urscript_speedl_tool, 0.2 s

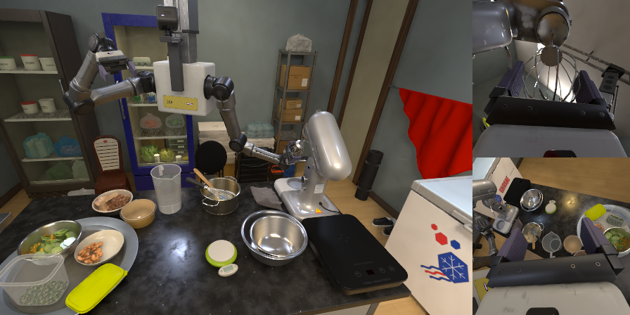R -436 130 921, 60 53 -60, -74 10 -66, 94. L 355 546 1186, 11 -78 -61, -18 -62 76, 86. Base. Camera 1569, 2 45 89, 100 -4 0

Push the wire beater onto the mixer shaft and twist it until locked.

speedl(in_tool([0.000, 0.000, 0.000, 0.00, 0.00, 0.00]), a=5) # right
rq_move(0) # right
speedl(in_tool([0.002, 0.001, -0.003, 0.01, 0.00, 1.13]), a=5) # left
rq_move(48) # left
set_base([0.000, 0.000, 0.00])
